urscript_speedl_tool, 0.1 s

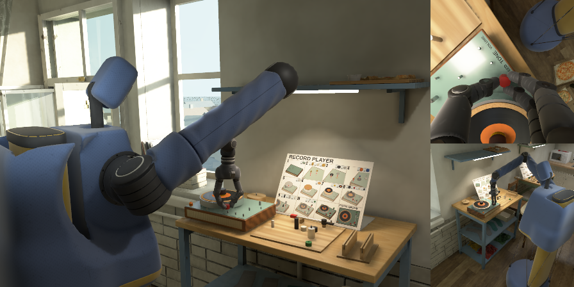R 38 520 1642, -3 100 -6, -98 -4 -18, 9, tips 0 -16 176, 15 19 179, -15 12 177. Base. Camera 623, 0 15 99, 100 3 0

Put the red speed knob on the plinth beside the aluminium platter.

speedl(in_tool([-0.024, 0.010, 0.010, 0.00, 0.00, 0.00]), a=5)
rq_move(255)
set_thumb([0.000, 0.000, 0.000])
set_index([0.000, 0.010, 0.003])
set_middle([0.000, 0.000, 0.000])
set_base([0.000, 0.000, 0.00])
